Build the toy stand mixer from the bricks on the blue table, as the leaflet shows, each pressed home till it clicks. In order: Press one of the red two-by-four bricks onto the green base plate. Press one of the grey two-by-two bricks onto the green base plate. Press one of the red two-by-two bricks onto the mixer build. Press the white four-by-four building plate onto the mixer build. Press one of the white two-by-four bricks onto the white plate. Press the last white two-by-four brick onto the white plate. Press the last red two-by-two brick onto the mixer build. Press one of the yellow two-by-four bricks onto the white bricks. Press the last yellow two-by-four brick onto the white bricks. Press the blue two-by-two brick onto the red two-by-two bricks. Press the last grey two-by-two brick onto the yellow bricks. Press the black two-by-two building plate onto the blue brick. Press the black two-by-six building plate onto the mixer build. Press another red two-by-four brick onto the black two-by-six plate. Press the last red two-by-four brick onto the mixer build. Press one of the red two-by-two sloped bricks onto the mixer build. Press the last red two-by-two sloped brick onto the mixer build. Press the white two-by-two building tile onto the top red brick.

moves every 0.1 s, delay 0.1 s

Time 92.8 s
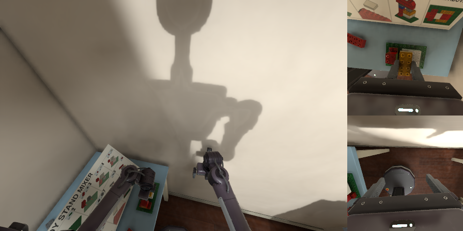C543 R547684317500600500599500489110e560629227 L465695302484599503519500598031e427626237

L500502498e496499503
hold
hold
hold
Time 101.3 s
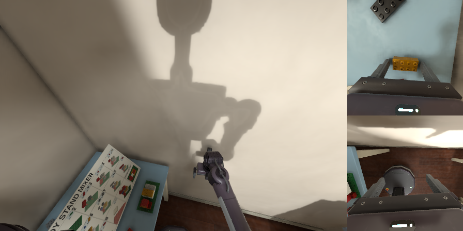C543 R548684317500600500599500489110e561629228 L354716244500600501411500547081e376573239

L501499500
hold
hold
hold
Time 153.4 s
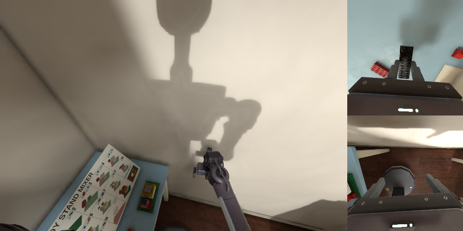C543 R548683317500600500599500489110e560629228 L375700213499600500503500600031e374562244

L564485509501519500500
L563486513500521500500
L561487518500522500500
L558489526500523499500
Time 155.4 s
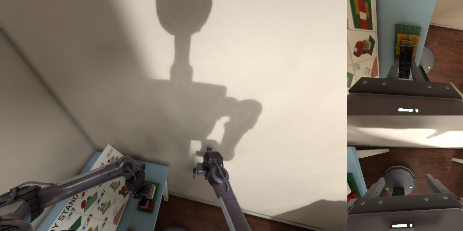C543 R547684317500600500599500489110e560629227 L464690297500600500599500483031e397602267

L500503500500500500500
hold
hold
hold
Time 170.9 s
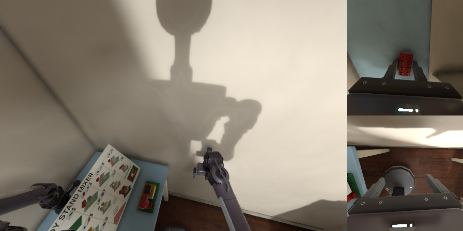C543 R548683317500600500599500489110e561629227 L367716288500600500592500461033e379579255

hold
L501497499
L501486500
L501472500
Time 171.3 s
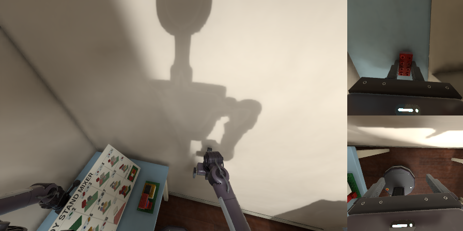C543 R548683317500600500599500489110e561629227 L367715288500600500592500461031e379578254

L500456504500499500500
L501445508500498500500
L501438511500498500500
L502435514500497500500
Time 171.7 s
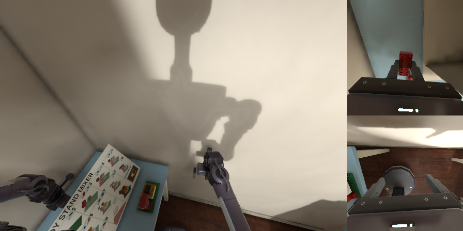C543 R548683317500600500599500489110e561629227 L367695291500600500593501463031e375563251

L504433514499497500500
L506433514499497499500e501466485
L511435514500497499500e502472482
L518436513500497500500
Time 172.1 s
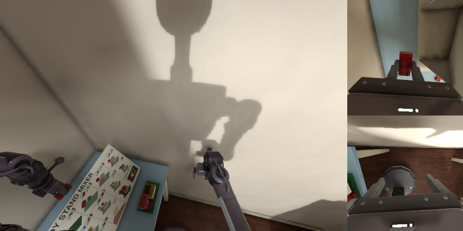C543 R548684317500600500599500489110e561629227 L369666297500600500594500467031e374544245

L529441511499497500500
L540448509499497499500
L552462507500497499500
L561477506500497500500
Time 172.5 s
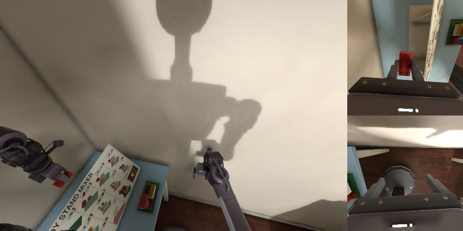C543 R548684317500600500599500489110e561629227 L383642302500600500596500471031e375535239

L566494504500497500500
L566509502
L564520501500498499500
L562526502
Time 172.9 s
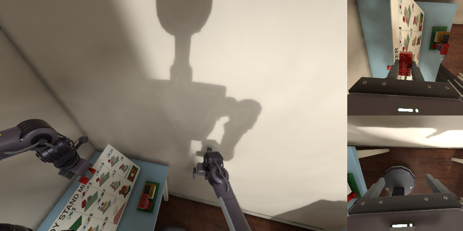C543 R548684317500600500599500489110e560629227 L411642304500600500597500475031e374544245

L559532502500498500500
L556537502500498500500e518561539
L555540502500498500500e524549541
L555540503501498500500e528536543
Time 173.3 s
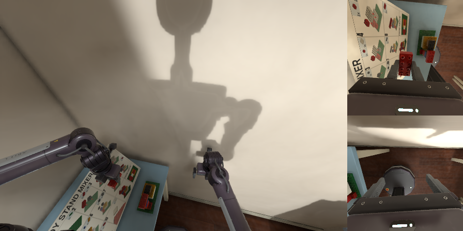C543 R548684317500600500599500489110e561629227 L436657305500600499598500478031e378569261

L554540503501498500500e532527544
L551539503500498500500e535524540
L543535503e533524529
L534529501501499500500
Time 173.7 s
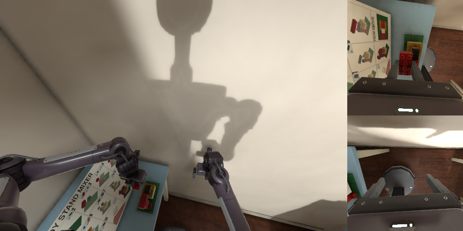C543 R548684317500600500599500489110e560629227 L458675307500600499598500481031e391583279

L521521499
L511513498
L504507499
L501503500
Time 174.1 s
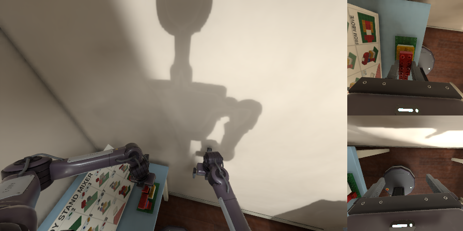C543 R547684317500600500599500489110e560629227 L466684307500600500598500481031e400590284

L500501499
hold
hold
hold
L500504499500499500500
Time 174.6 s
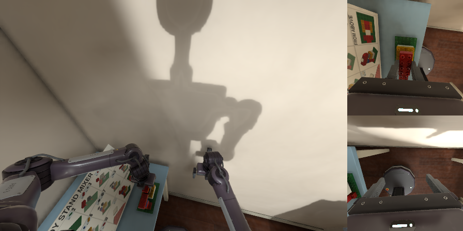C543 R548684317500600500599500489110e560629227 L466684307500600500598500481031e400591284

L500508499
L501510499
L501510498
L500506497
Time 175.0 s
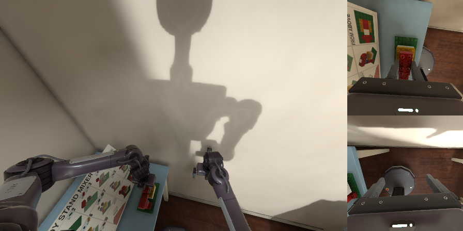C543 R548684317500600500599500489110e560629227 L466687307500600500598500482031e401592284

L500501497
L500500498
hold
L500503499
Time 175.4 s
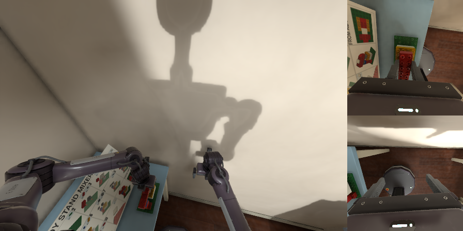C543 R548684317500600500599500489110e560629227 L466689306500600500598500482031e401593283

L501505499
L501507499
L501509499
L501509499
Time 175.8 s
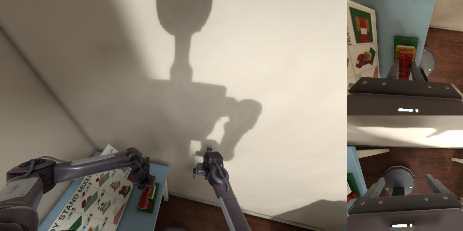C543 R548684317500600500599500489110e560629227 L466691307500600500598500482031e401593284

hold
L501503499
L501501499
L501500499
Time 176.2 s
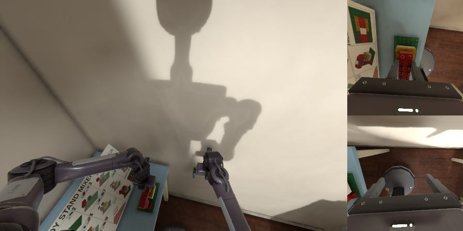C543 R548684317500600500599500489110e560629228 L466691307500600500598500482031e401593284

hold
hold
L501499499
hold
hold
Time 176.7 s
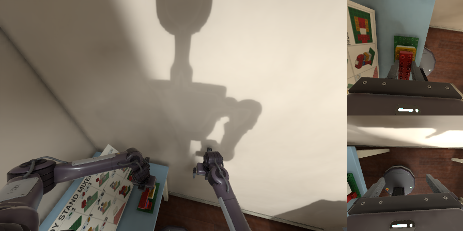C543 R548683317500600500599500489110e560629227 L466691307500600500598500482031e401593283

hold
L500499499500500500540
L500499499500500500540
L500499499500500500540
L500499498500500500540
L501499499500500500536
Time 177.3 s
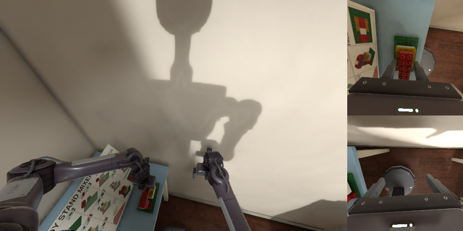C543 R548684317500600500599500489110e560629227 L466691307500600500598500482053e401593283

L501500499
hold
hold
L500498499
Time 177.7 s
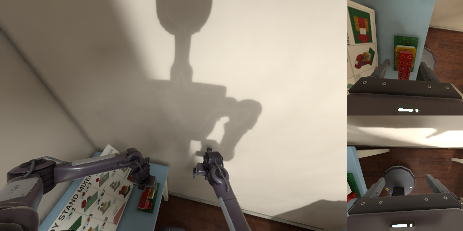C543 R548684317500600500599500489110e560629227 L466691307500600500598500482082e401593283

L500488498
L499477497500499500500
L493477485500495500500
L484483468500490500500
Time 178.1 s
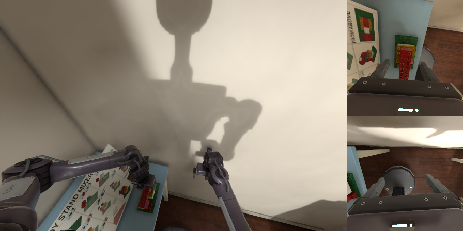C543 R548684317500600500599500489110e560629227 L466685305500600500599500484082e400592283

L476494452500485500500
L471504442500481500500
L469508438500480500500
L470509438500481500500
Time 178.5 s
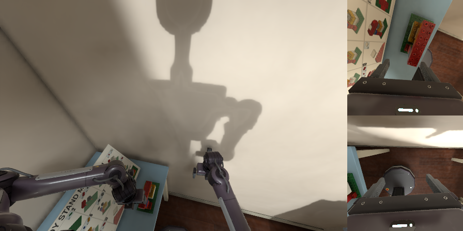C543 R548683317500600500599500489110e560629227 L454683284500600500600500508082e388586271

L471509439500481500500
L471509438500482499500
L470508438500482499500
L469508439500483500500
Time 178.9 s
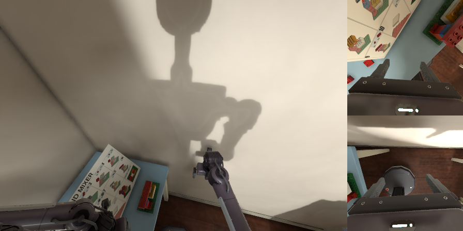C543 R548684317500600500599500489110e560629227 L441688257500600500593500536082e377574255

L468509439500484500500
L466510441501484500500
L464510443501484500500
L462511445501485500500
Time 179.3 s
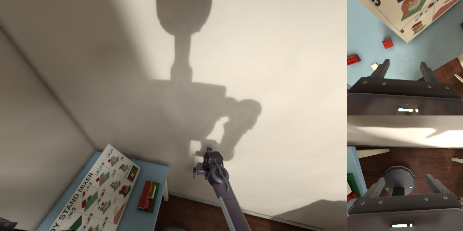C543 R548684317500600500599500489110e560629228 L426692231500600499581500558082e374566248

L459513448501487500500
L455515450501487500500
L454515452500487500500
L454515453500488500500e504519493
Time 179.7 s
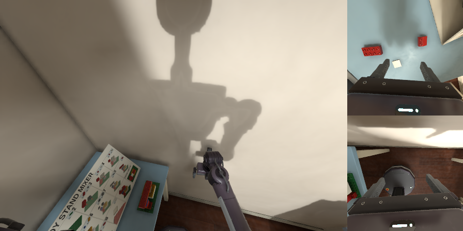C543 R548684317500600500599500489110e560629228 L407698208500600500567500574082e375569244

L458516458500490501500e506524492
L465517466500492501500
L478515477500495501500
L491513489500497501500
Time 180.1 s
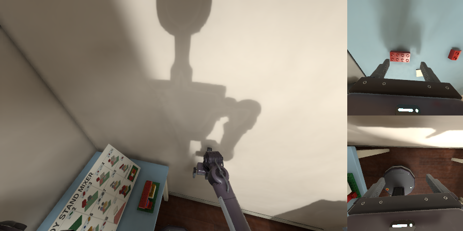C542 R548683318500600500599500489110e561629228 L389705192500600500556500583082e377578240

L498509497
L500503499
hold
hold
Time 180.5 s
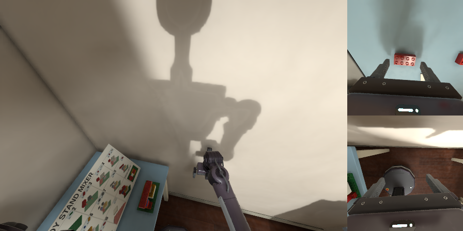C542 R548683318500600500599500489110e560629228 L388708190500600500555500584082e379582238

L500508499500501500500
L500515499
L501516499500501500500
L501513498
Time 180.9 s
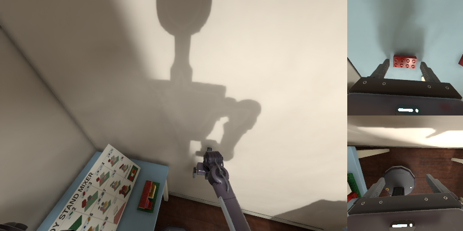C542 R548683318500600500599500489110e560629228 L388713190500600500556500583082e380585238

L500507499500501500500
hold
L501499499
hold
L501499499500500500469
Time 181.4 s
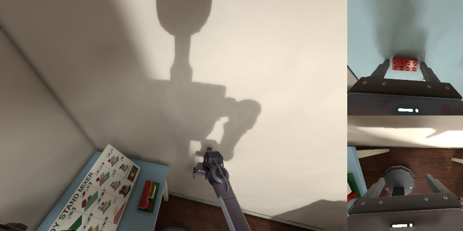C542 R548683318500600500599500489110e560629228 L388715190500600500556500583082e381587237

hold
hold
hold
hold
hold
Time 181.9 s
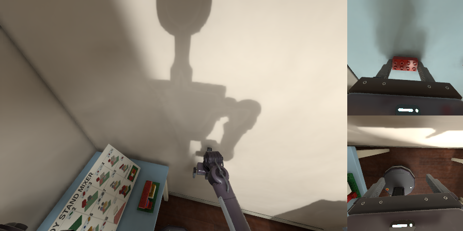C542 R548683318500600500599500489110e560629228 L388715190500600500556500583063e381587237

L501498499
L501487499
L502475501
L510468514500499500500
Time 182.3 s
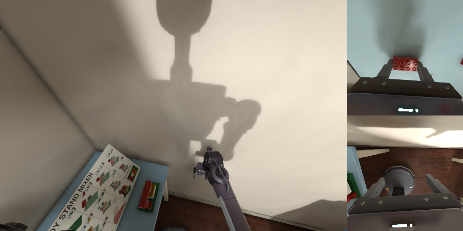C542 R548683318500600500599500489110e561629228 L388712190500600500557500582063e380586237

L521468529500497500500
L530474542500496500500
L536481549500495500500
L538485553501494500500
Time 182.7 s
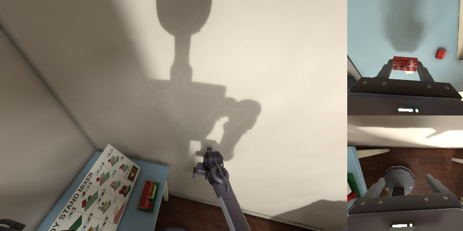C542 R548683318500600500599500489110e561629228 L398699205500600499553501585063e375571243

L538486552501494499500
L538486552500494499500
L538486552500493500500
L538486552500493500500
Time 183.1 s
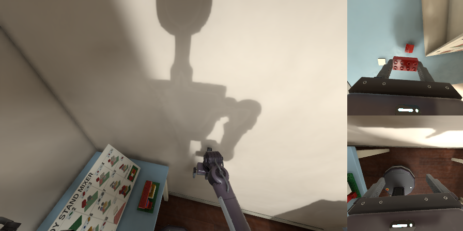C543 R548683317500600500599500489110e560629228 L414693228500600500544500590063e374561246

L538486552500493500500
L537485552500493500500
L538485551500494500500
L538486550500494500500
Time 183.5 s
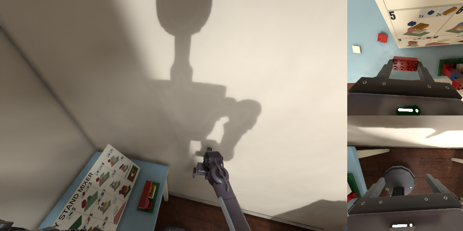C543 R548683317500600500599500489110e560629228 L431687251501600500534500594063e374561249

L537486551500493500500e512533526
L537486551499493501500
L537487552499494501500
L537489551500495501500
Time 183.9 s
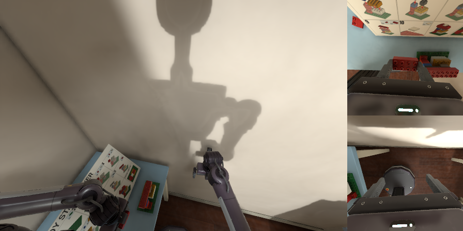C543 R548683317500600500599500489110e560629227 L447681274501600500525500597063e379575259

L536492549500495501500
L532499543500496500500
L526506534500497500500
L516510519
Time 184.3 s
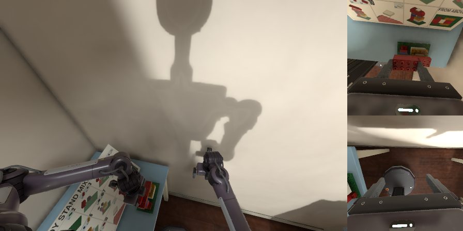C543 R548683317500600500599500489110e560629227 L462679295500600500519500598063e391589274

L506511507
L501509500
L500505498
hold
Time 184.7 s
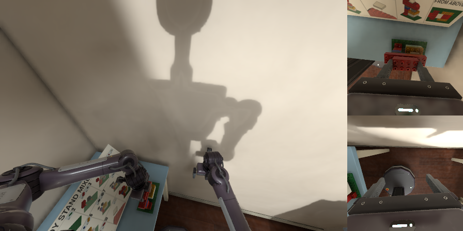C543 R548683317500600500599500489110e560629227 L464683299500600500518500598063e396593278

hold
hold
L501502500
L502504500500501500500
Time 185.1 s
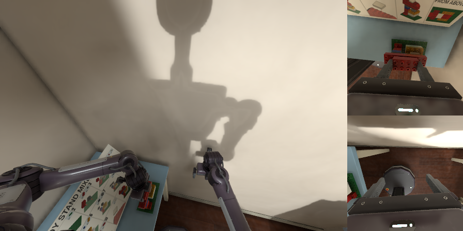C543 R548683317500600500599500489110e560629227 L464684299500600500518500598063e396593277

L502505499
L501506499
L501509499
L500511499
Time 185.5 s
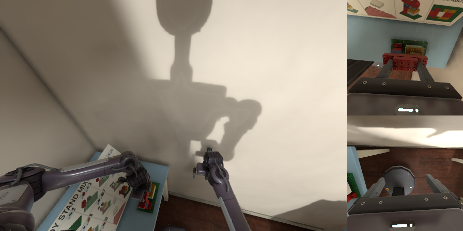C543 R548683317500600500599500489110e560629227 L465686299500600500519500598063e397594278

L500511499
hold
L500505499
L500501499
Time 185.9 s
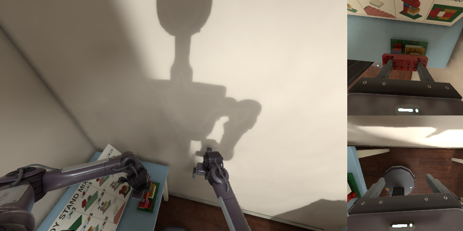C542 R548684318500600500599500489110e560629228 L465687300500600500519500598063e397594278

L500500499
hold
hold
L500500498500500500519
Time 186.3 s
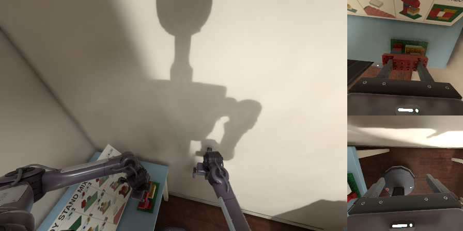C543 R548683317500600500599500489110e560629227 L465686299500600500519500598063e397594277

hold
hold
hold
hold
hold
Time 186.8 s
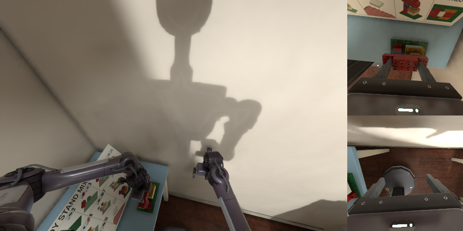C543 R548683317500600500599500489110e560629227 L465687299500600500519500598075e397594277

L501497499
L501488499
L499478495500498500500
L492479481500493500500
